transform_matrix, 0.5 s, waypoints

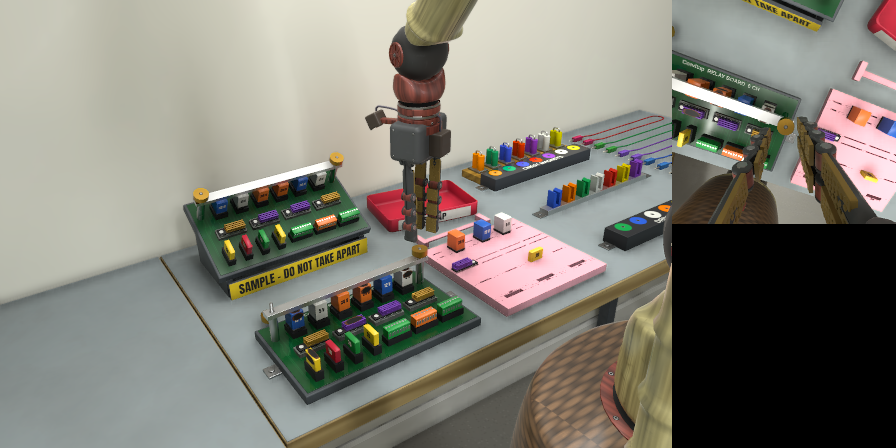R 520 -44 131, 0 0 -100, 36 -93 -1, 34. Base. Camera -160 514 589, 77 -45 -46, -53 -84 -6
matrix: 0.933 0.360 -0.004 0.520 0.360 -0.933 0.004 -0.044 -0.003 -0.005 -1.000 0.131; gripper: 0.034
base: 0.000 0.000 0.000

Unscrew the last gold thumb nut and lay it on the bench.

matrix: 0.933 0.359 -0.007 0.520 0.359 -0.933 -0.004 -0.046 -0.008 0.001 -1.000 0.095
